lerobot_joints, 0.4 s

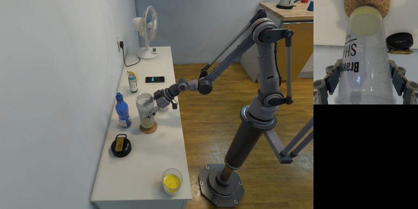R joints 6 26 146 11 41 -14, 576 -29 931, 77 5 -64, -6 100 0, 81. Camera 497 583 1558, 2 -72 -69, -100 1 -4
{"j1.pos": 5.8, "j2.pos": 25.6, "j3.pos": 146.1, "j4.pos": 10.9, "j5.pos": 40.6, "j6.pos": -14.0, "grip.pos": 76}

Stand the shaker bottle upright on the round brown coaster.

{"j1.pos": 5.9, "j2.pos": 26.7, "j3.pos": 147.0, "j4.pos": 10.8, "j5.pos": 40.8, "j6.pos": -13.9, "grip.pos": 67}
